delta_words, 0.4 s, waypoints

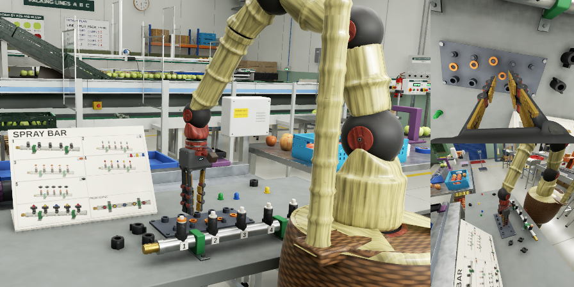R -47 427 1277, 0 100 0, -75 0 -66, 31. Base. Camera 1337, 1 18 98, 100 -4 0

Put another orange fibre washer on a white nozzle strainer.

R down 32 tipaway 0 B500500500
